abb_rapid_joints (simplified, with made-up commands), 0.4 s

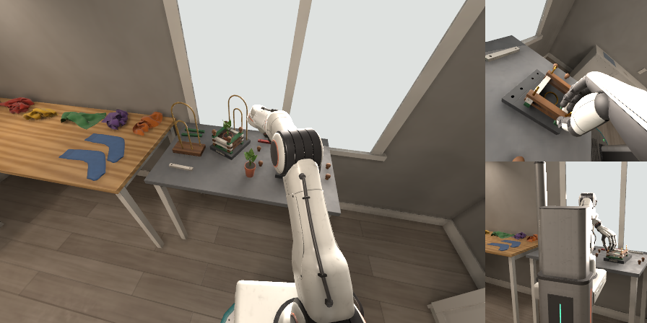R joints -10 51 64 -66 98 93, 737 -19 100, 1 -3 -100, -18 -98 3, 25, tips 21 43 177, 30 89 178, 6 89 178, -18 91 173, -39 93 155. Torso joints 502. Base. Camera 24 160 791, 71 3 -70, 4 -100 0
MoveAbsJ [-10.3,51.5,64.3,-66.2,97.6,92.5], v10, fine, tool0;
g_MoveTo 24.9;
Set_thumb [21.4,43.2,176.8];
Set_index [30.1,89.3,178.0];
Set_middle [5.6,89.5,178.0];
Set_ring [-17.9,90.8,173.1];
Set_little [-39.3,93.1,154.9];
Set_torso [501.9];
Set_base [0.0,0.0,0.0];

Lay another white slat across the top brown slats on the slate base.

MoveAbsJ [-12.7,47.2,60.7,-69.7,106.4,83.4], v300, fine, tool0;
g_MoveTo 25.6;
Set_thumb [21.5,42.6,176.9];
Set_middle [5.7,89.6,178.0];
Set_ring [-17.8,90.9,173.1];
Set_little [-39.2,92.5,154.9];
